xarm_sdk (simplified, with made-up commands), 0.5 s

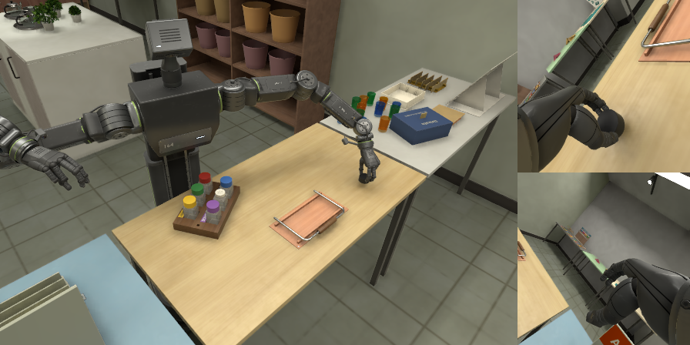R 399 -362 412, 39 32 -87, 67 55 50, 55, tips 12 6 104, 20 73 105, 5 73 105, -8 34 55, -18 33 50. L 385 659 49, 0 1 -100, -99 15 0, 37, tips 13 -16 104, 20 -65 105, 5 -65 105, -8 -36 47, -18 -35 43. Base. Camera 1184 -312 970, -68 40 -61, 49 87 2
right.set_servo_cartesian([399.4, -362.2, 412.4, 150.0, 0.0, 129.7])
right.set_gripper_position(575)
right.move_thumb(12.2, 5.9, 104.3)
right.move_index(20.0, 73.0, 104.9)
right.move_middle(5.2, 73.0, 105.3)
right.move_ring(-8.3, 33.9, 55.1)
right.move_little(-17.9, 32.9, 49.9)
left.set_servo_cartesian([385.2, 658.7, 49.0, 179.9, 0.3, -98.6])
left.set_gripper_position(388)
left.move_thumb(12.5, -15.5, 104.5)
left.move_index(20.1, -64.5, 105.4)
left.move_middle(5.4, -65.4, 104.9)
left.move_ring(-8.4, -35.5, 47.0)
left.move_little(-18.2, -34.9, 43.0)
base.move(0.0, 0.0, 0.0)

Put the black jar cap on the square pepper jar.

right.set_servo_cartesian([399.8, -362.3, 412.2, 149.9, -0.1, 129.7])
right.set_gripper_position(573)
right.move_thumb(12.4, 6.1, 104.4)
right.move_index(20.0, 73.2, 104.9)
right.move_middle(5.4, 73.7, 105.4)
right.move_ring(-8.3, 33.8, 54.5)
right.move_little(-17.9, 33.0, 49.7)
left.set_servo_cartesian([355.6, 524.1, 76.7, 180.0, 0.0, -140.7])
left.set_gripper_position(243)
left.move_thumb(13.5, -29.1, 102.5)
left.move_index(18.8, -57.7, 104.3)
left.move_middle(5.1, -58.5, 103.9)
left.move_ring(-8.4, -36.5, 47.0)
left.move_little(-17.9, -34.9, 43.0)
base.move(-0.3, 0.1, 0.0)
